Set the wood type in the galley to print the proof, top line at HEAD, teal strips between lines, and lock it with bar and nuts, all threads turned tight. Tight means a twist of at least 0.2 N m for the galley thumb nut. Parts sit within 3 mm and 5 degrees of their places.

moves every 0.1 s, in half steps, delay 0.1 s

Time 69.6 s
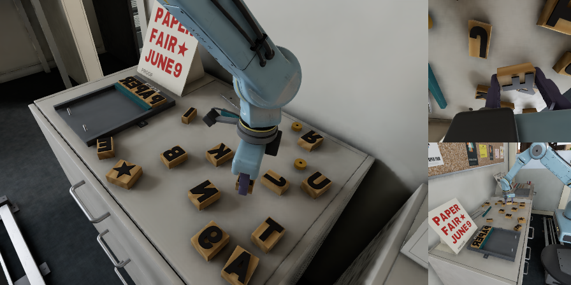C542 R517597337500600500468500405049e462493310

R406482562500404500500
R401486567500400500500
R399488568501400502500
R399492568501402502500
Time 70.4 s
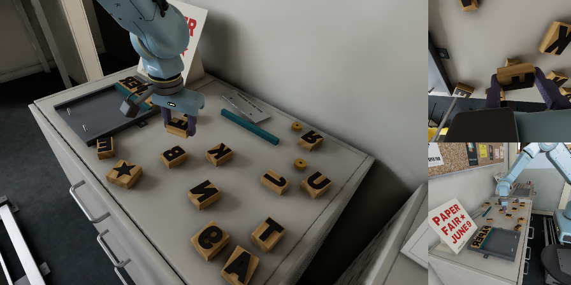C542 R472592367500600500594500465049e447485313

R403512566501400502500
R407516562501402502500
R412518557502408499500
R416520555502414499500
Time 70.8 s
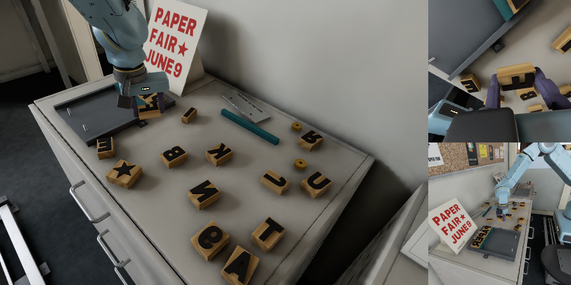C542 R451595381499600500592501539049e444489320

R436518542500442500500
R460514528501470502500
R480508514501488502500
hold
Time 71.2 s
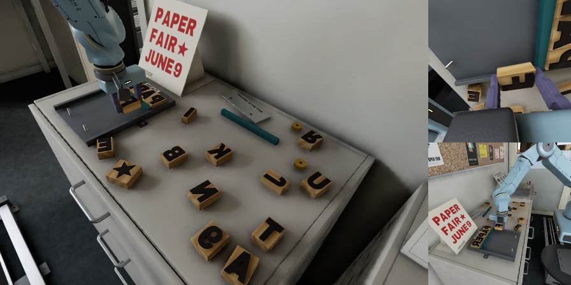C542 R440598389499600500572500569049e441494327

hold
hold
hold
R502508499
R503518501502500499500
